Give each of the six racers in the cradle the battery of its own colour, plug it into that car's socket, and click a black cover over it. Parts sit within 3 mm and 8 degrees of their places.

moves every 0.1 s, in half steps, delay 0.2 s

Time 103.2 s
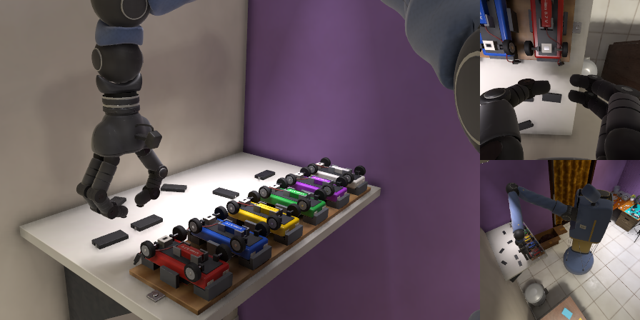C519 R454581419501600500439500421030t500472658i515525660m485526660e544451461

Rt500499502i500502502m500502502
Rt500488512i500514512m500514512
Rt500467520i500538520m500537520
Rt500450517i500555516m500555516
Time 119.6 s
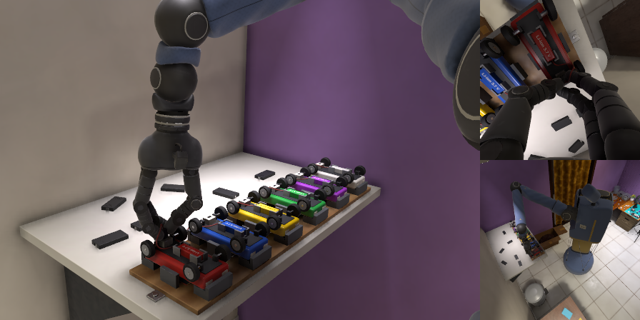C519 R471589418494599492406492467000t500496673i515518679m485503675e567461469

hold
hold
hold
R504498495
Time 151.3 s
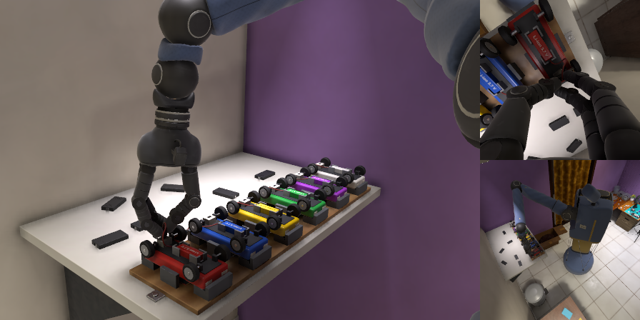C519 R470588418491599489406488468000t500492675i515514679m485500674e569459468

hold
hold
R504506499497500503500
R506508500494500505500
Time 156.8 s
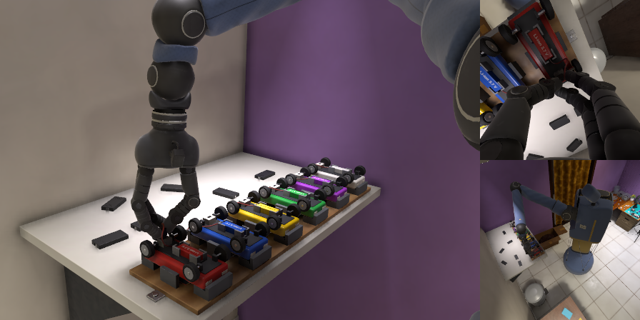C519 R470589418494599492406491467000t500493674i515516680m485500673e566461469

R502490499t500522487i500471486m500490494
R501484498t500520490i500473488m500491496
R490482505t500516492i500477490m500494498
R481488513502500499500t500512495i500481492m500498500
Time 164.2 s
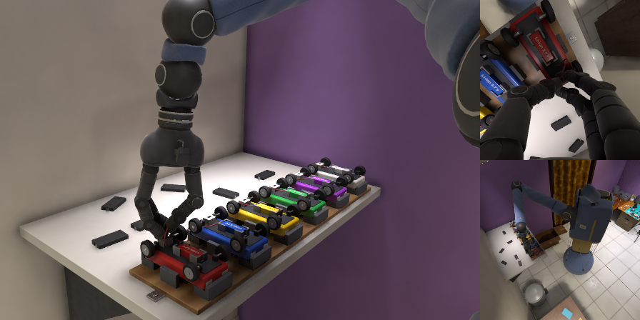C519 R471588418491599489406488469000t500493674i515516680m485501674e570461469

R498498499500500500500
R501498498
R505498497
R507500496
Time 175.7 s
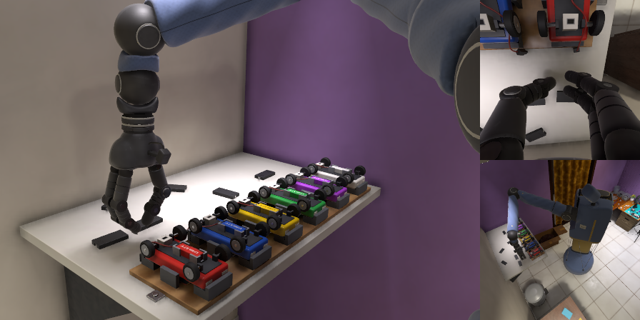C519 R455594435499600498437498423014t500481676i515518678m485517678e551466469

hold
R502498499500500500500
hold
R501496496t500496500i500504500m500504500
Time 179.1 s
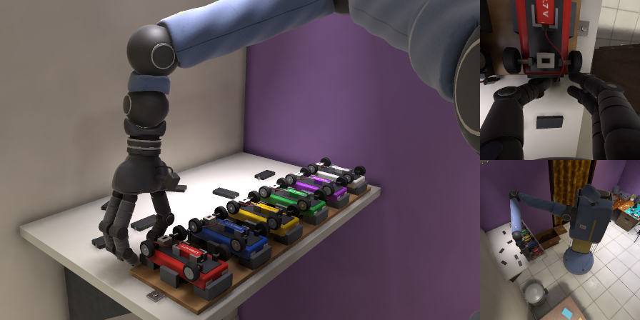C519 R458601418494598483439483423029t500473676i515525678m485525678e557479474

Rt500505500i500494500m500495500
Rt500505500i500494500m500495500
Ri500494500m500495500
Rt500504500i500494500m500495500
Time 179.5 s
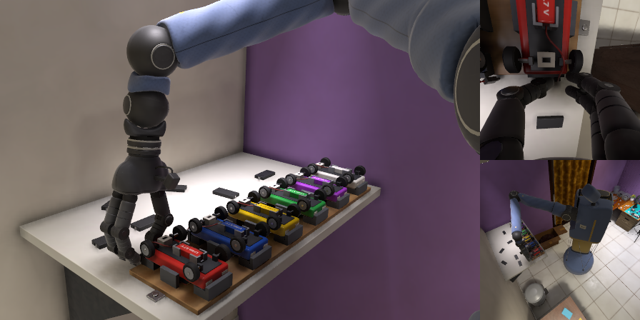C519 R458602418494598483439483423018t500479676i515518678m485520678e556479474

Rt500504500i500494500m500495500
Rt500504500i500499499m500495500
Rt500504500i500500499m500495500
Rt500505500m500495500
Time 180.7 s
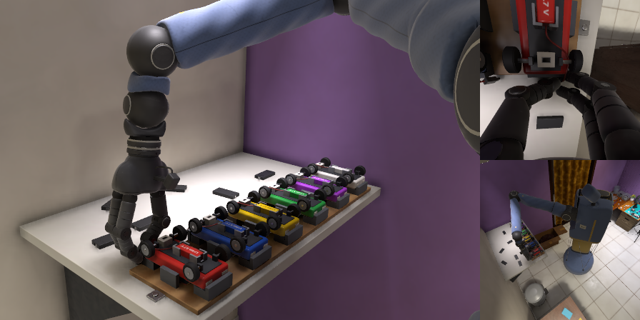C519 R458602418494598483439483423000t500490675i515514678m485502674e556479474

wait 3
R501494498
R501488498
R501482498
R501486498
hold
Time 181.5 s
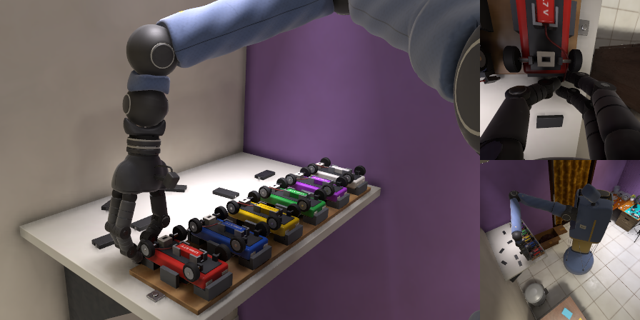C519 R457600418494598483439483423000t500490675i515514678m485502674e557478474

hold
R504472501500508500500
R507448504502516501500e521464492
R515430505502530501500e532434483
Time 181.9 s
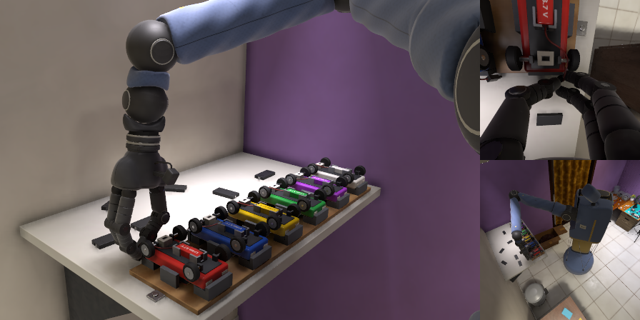C519 R458598419494598483437483424000t500490675i515514678m485502674e558477473

R524432505502542499500e539436483
R525450506504546495500
R524476503504542493500
R520496504505538491500
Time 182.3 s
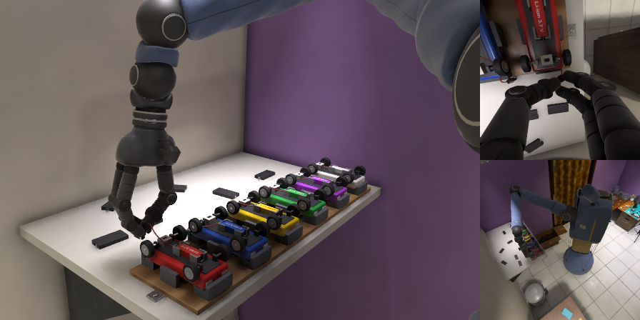C519 R461586420490599486422484440000t500490675i515514678m485502674e565464470

R520504502505534489500
R515512500505524491500
R510518501504516495500
Ri500481492m500494498
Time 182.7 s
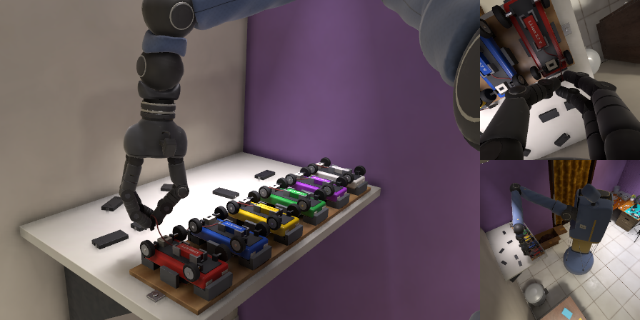C519 R465586421494600492407492464000t500490675i515514678m485502674e563464470

R504502499
hold
hold
hold
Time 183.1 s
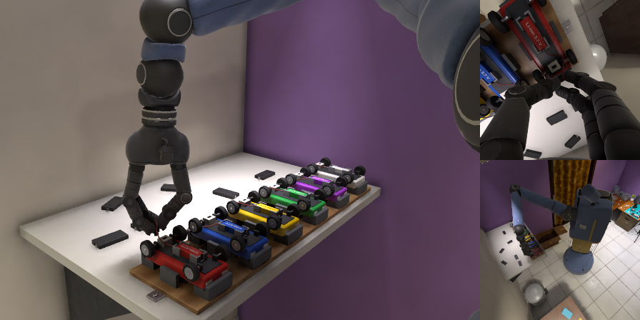C519 R466588422495600493406493467000t500490675i515514678m485502675e563465470

R502500494
R504504493
R509502492
R509498490
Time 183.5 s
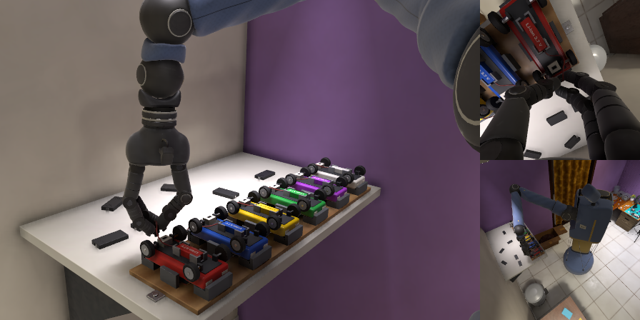C519 R466589421495600493406493467000t500490675i515514678m485501675e563466470

R511496491
R511496491
R511496491
R509496490
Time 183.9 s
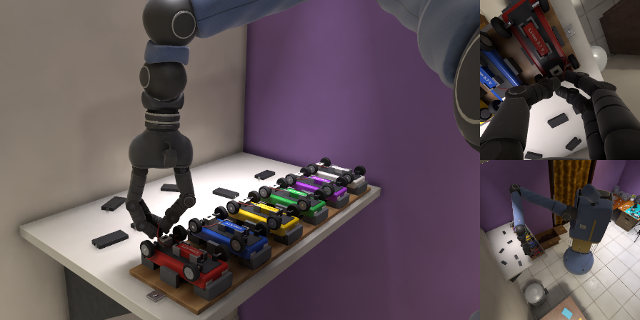C519 R468589420495600493406493467000t500490675i515514678m485501675e564465470

R509496492t500513494i500480491m500494497
R506492494
R504488495
R503486497
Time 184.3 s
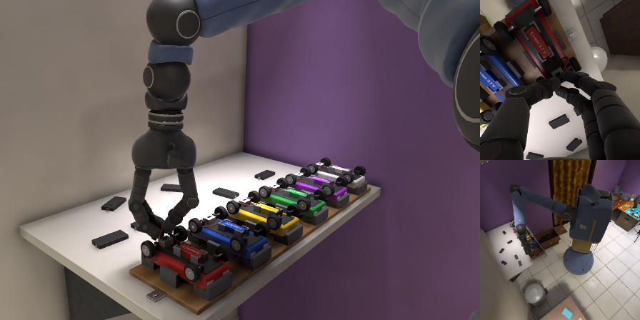C519 R469588419495600493406493467000t500490675i515514678m485501675e565465470

R503484497
R506486495
R504490495
hold
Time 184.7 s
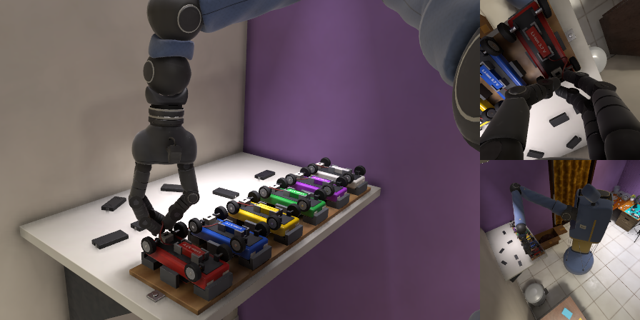C519 R470586418495600493406493467000t500490675i515514678m485501675e565463470

hold
hold
R519496485
R531496474500502500500
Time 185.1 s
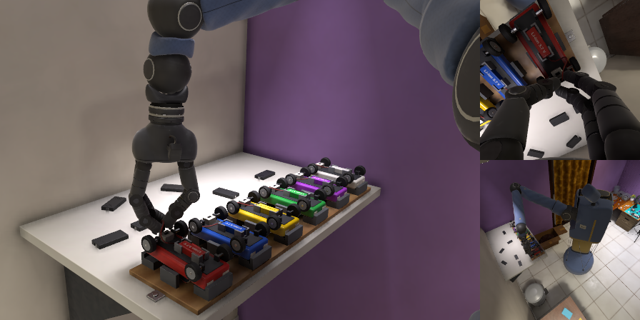C519 R469586418495600493406493467000t500490675i515514678m485501675e565463470

R528504475
R517514486
R508512494
hold
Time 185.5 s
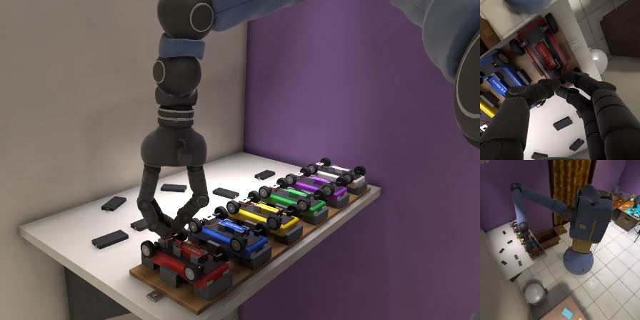C519 R474588414494600493406493468000t500490675i515514678m485501675e567463470

hold
hold
R501498498
R500502500500498500500
R499504504
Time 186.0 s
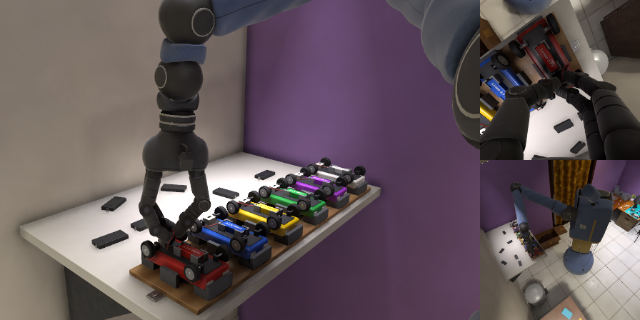C519 R475588414495600493406493468000t500490675i515514678m485501675e567463470

R496500505
R494496505
R493496504
R492498506
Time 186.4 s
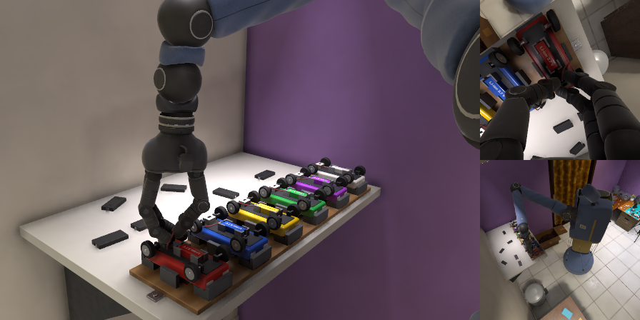C519 R474589415495600493406493467000t500490675i515514678m485501675e567464470

R493496504
R496492501
R498488499499500502500
R501484502496500505500
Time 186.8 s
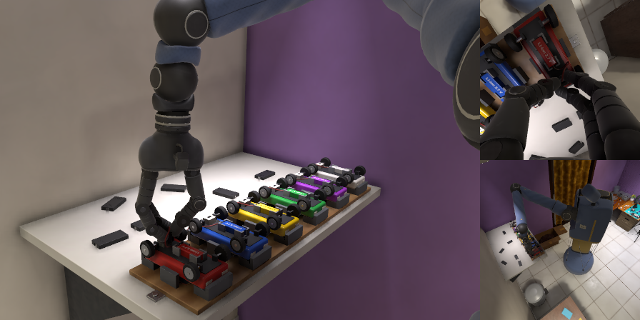C519 R472589416495600493406493467000t500490675i515514678m485501675e566465470

R501484502494500506500
R502488501494500505500
R502494499497500503500t500513494i500479490
hold
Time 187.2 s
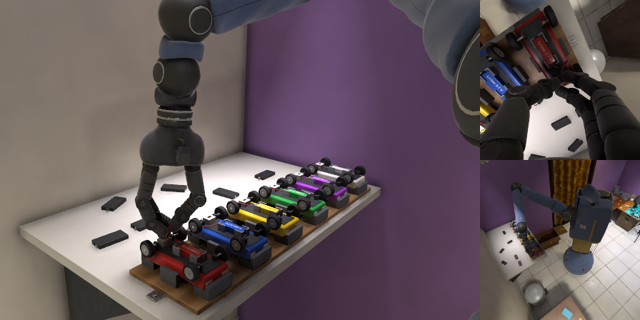C519 R472586417492599490406489467000t500490675i515514678m485501675e571463470

hold
R501498496t500517493i500477489m500492496
R501502498t500526486i500470484m500485491
R502506499t500527485i500469483m500484491
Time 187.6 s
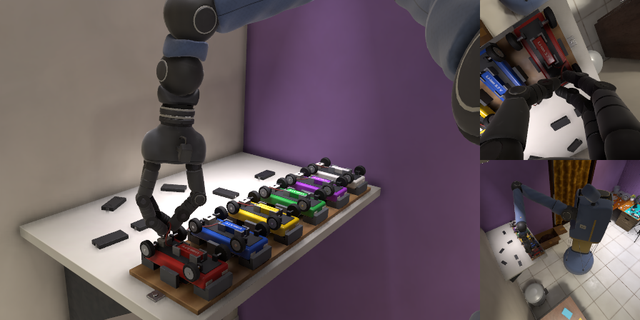C519 R472586417491599489406488467000t500490675i515514678m485501674e572462470

R502508499t500527485i500468483m500484491
R501508496
R501508498
Ri500467482
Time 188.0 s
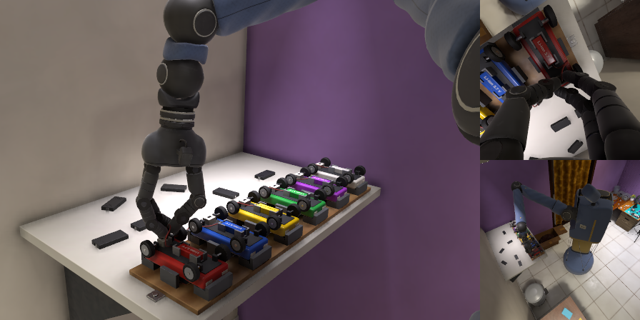C519 R472588417491599489406488467000t500491675i515514678m485499674e571463470

R501506498
hold
hold
R501500498
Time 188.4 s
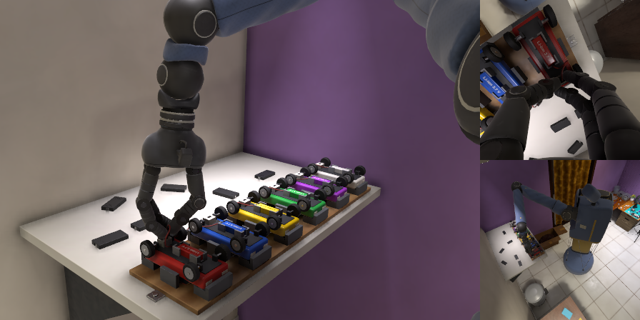C519 R472588417491599489406488467000t500491675i515514678m485499674e571464470

R500496500502502499500
R498498501
R495498503
R494498505
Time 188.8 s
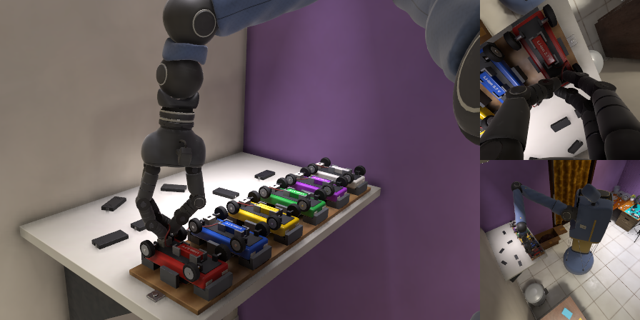C519 R472588417492599489406489468000t500491675i515514678m485499674e570464470

R494500505
R494500505
R494500505
hold
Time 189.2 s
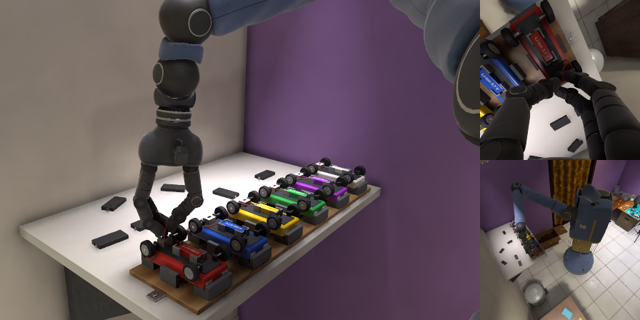C519 R470588419492599489406489468000t500491675i515514678m485499674e570464470

hold
R506500495
R511502493
R509502492
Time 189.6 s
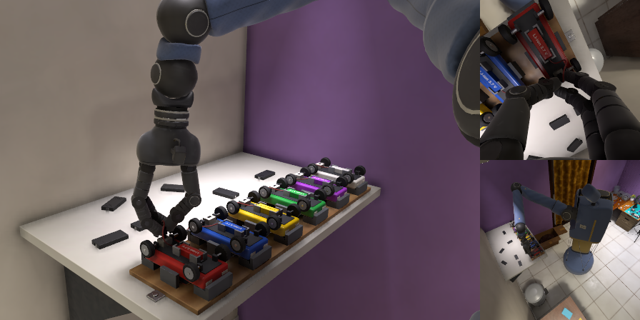C519 R470588419492599489406489468000t500491675i515514678m485499674e570465470

R505502491
R504504495
hold
hold
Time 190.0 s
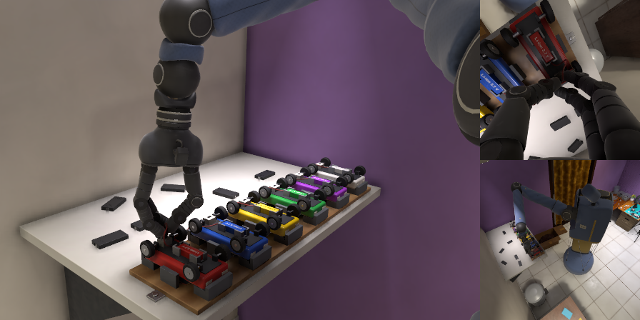C519 R471588418492599490406489468000t500491675i515514678m485499674e570464470

hold
R502506501497498503500
R501510502494498506500
R502512501494500505500
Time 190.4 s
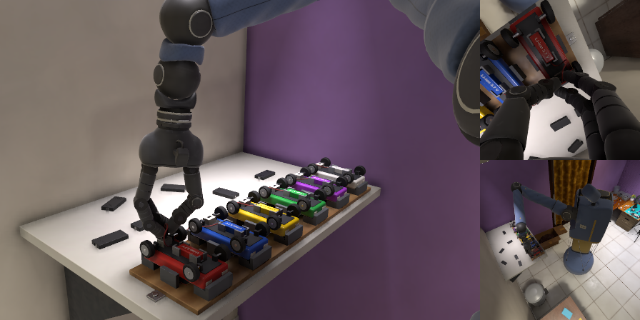C519 R471588418491599489406488468000t500491675i515514678m485499674e571464470

R502514499
R501514496503500497500
R502516494508500494500
R502518494511500493500t500529482i500471487
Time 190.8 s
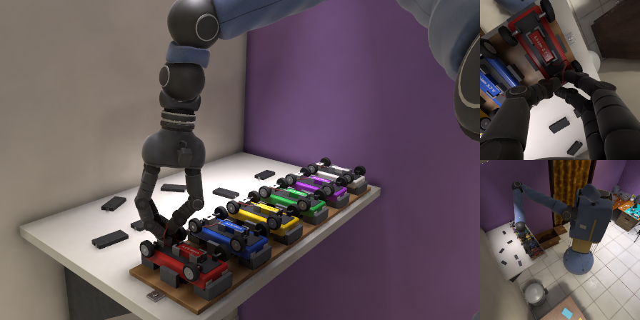C519 R471589418489598486406485468000t500491675i515514678m485499674e572464470

R502520494509500492500
R501522496506500495500
R501524496
R503526497
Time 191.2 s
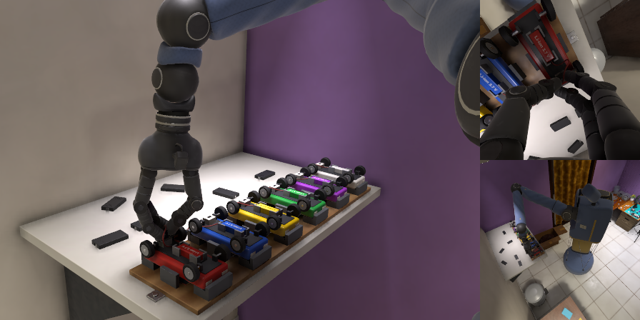C519 R471589418494599492406491467000t500492674i515515678m485499674e567467471

R502530499
hold
hold
R501522496
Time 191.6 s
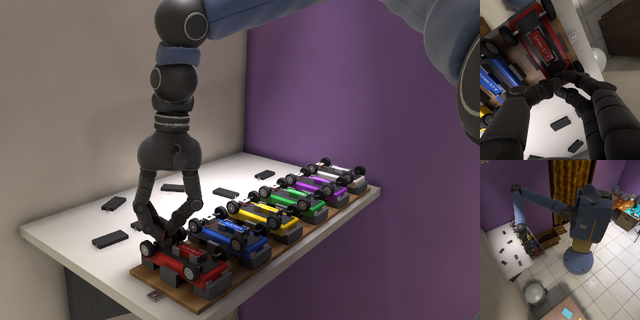C519 R471590418493599492406491467000t500492674i515515678m485499674e567467471

R501514496
R501508496
R501502496
R501500496
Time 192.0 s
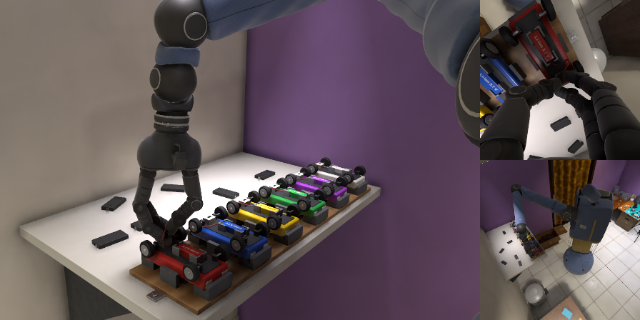C519 R471589418494599492406491467000t500492674i515515678m485499674e567467471

hold
hold
R503496497500500500500
hold
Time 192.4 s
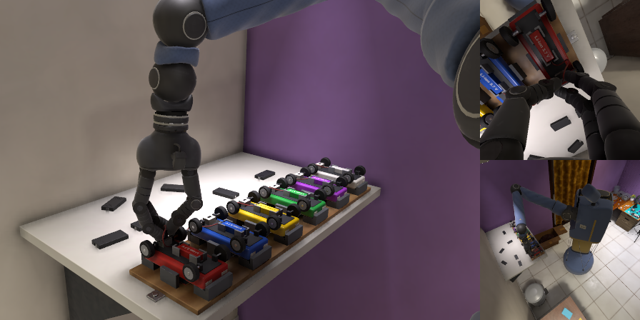C519 R471589418494599492406491467000t500492674i515515678m485499674e567467471

hold
R501498498
Rt500518491i500481492m500491495
R501500498t500503499i500497499m500498499
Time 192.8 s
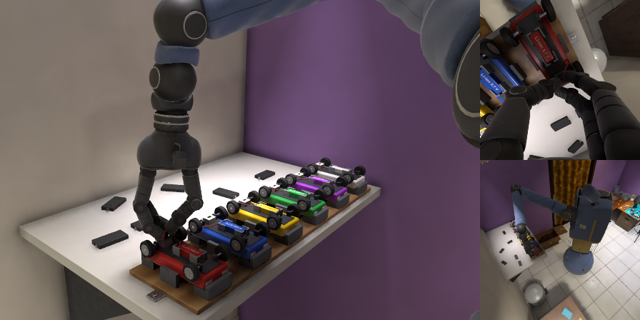C519 R471589418494599492406491467000t500492674i515515679m485499674e567467471

Rt500499500i500501500m500501500
Rt500497499i500502500m500503500
R501502496t500496499i500503500m500504500
R501500496t500495500i500504499m500510501
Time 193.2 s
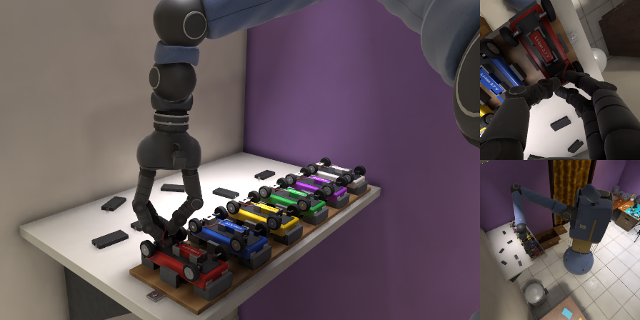C519 R471589418494599492406491467000t500489675i515517679m485501674e567467471

Rt500493502m500513503
Rt500492503i500500499m500512504
Rt500492503m500509503
Rt500492503i500498500
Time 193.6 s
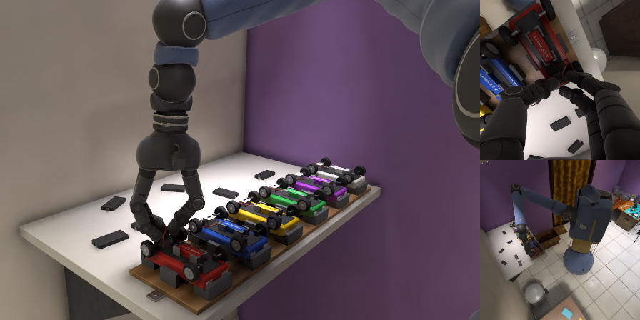C519 R471589418494599492406491467009t500485675i515520678m485514677e567467471

R502498499t500493503
R500496500t500493503
R495490503t500499501
R489488509
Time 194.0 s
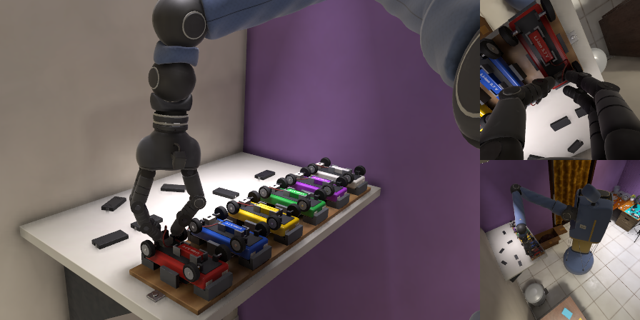C519 R471589418494599492406492467016t500479677i515518678m485517678e567467471

R480486517t500501500
R468484524t500501500
R465486531504490499500t500502499
R472504544507468498500
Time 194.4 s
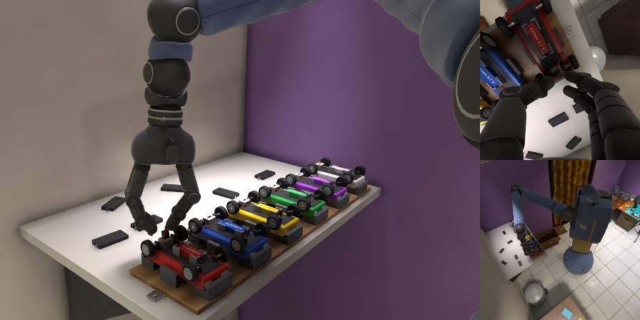C519 R466587422494599492406492467016t500479677i515518678m485517678e565468471

R477520554509448499500
R480528559511440499500e465488491
R483524555511442497500e463486491
R489518545509454497500e467492492
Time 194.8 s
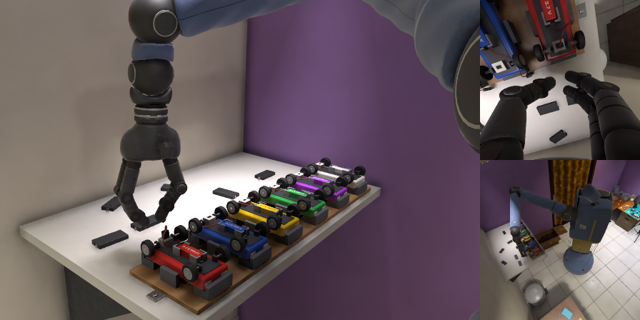C519 R460590433498600496421496439014t500481677i515518678m485517678e558466470

R491510529507468498500
R498504512
R502498501
R501496498499500502500
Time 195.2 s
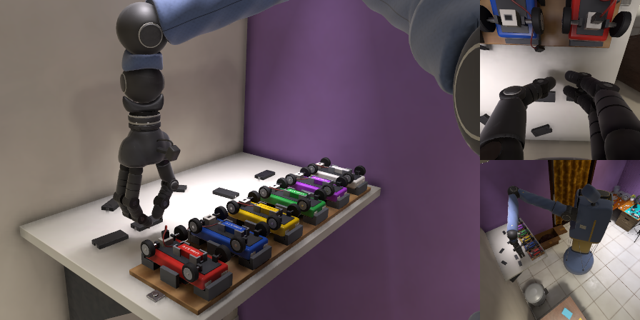C519 R458594440501600500439501421014t500481677i515518678m485517678e553464469

R501496498
hold
R507498498499500502500t500494500i500506500m500506500
R516500501496500505500e527494502
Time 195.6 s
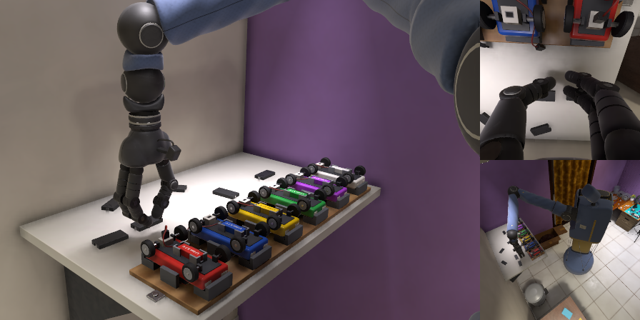C519 R458593440500600500439500421014t500481677i515518678m485517678e554465469

R526500504493500508500i500505500e544480499
R534500506490500512500e556472494
R539502508490500514500e566464491
R543502509487500515500e569458486
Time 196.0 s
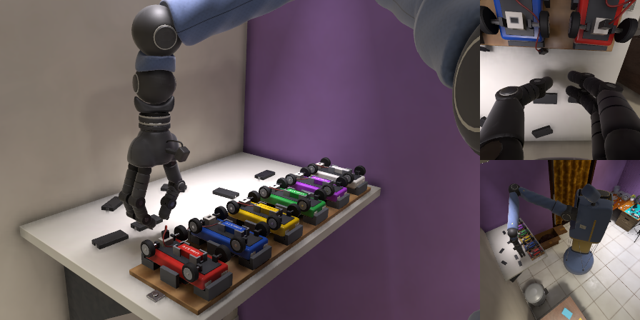C519 R463595441494600495439492421026t500475677i515523678m485523678e562460468

R548506506487502517500e574462485
R551514503487502517500
R545518497490500512500
R531520493
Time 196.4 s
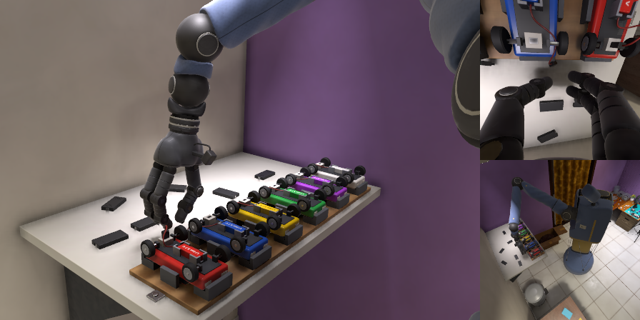C519 R473597442482597486440478423026t500475677i515524678m485523678e578452465

R515516492
hold
hold
hold
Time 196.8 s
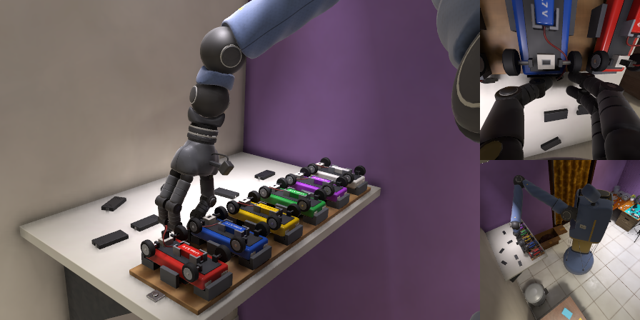C519 R475601441482597484441476423026t500475677i515524678m485523678e581452465

R501496496t500505500i500495500m500496500
hold
R501498496498500501500t500505500i500495500
R503498497494500505500t500505500i500495500m500496500
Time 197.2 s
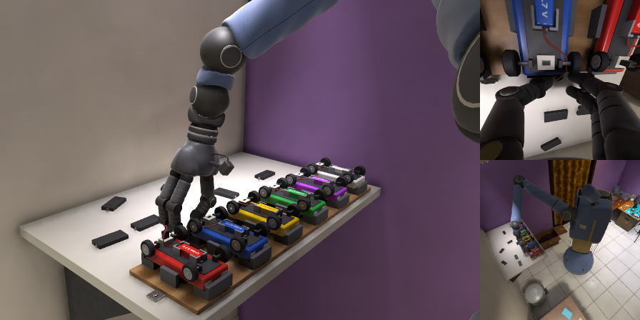C519 R475600441482597484441477423020t500478677i515521678m485521678e581452465

R502496499491500508500t500505500i500495500m500496500
R504496501491500508500t500505500i500495500m500496500
R504496501492500506500t500505500i500495500m500496500
R502496501494500506500t500505500i500495500m500496500
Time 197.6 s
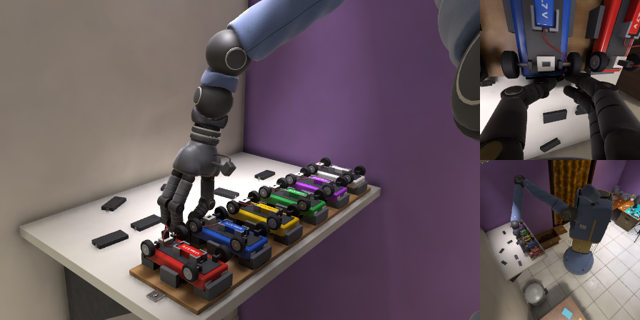C519 R476600440478595479442470424009t500484677i515515678m485516678e584452465

Rt500505500i500495500m500496500
R501492498t500499500i500500499m500496501
R501488498i500500499m500496500
R501484498m500495500
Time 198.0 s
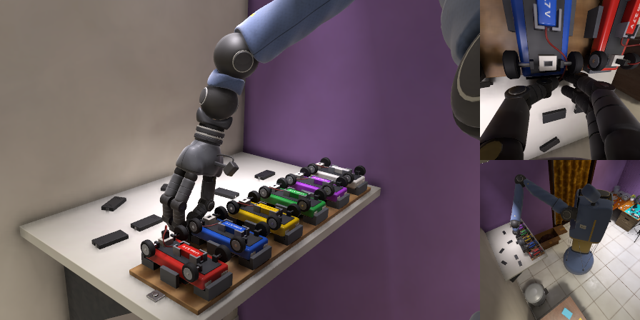C519 R475600441475594477443466425004t500486677i515513679m485512678e586452464

R501486498m500494500
hold
Rm500495500
Rt500505498i500496499m500497498
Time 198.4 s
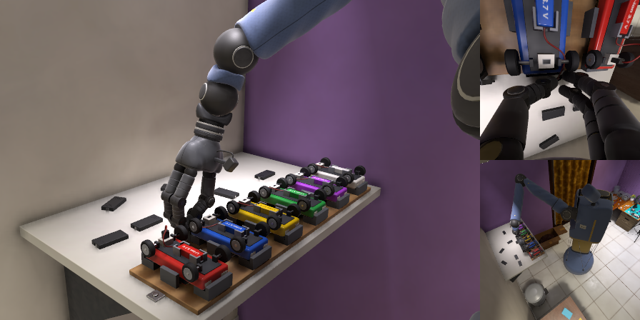C519 R475598441475594477443466425002t500485677i515513678m485506678e587451464

Rt500513495i500491497m500493496
Rt500519491i500486494m500489493
Rt500517492i500487494m500489494
Ri500489495m500489495
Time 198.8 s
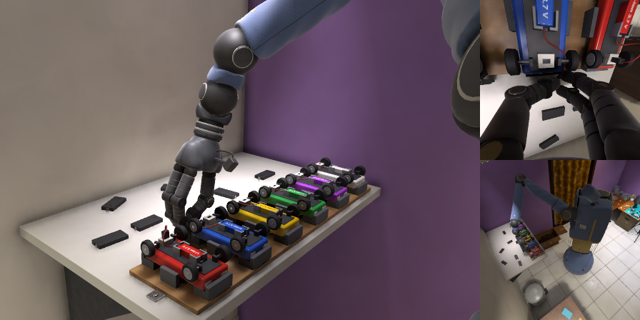C519 R475598441475594477443466425000t500492674i515508676m485503676e587451464

Rt500511495i500492497
Rt500510496i500494498m500490496
R502498499t500510495
Rt500509496i500495498m500491496
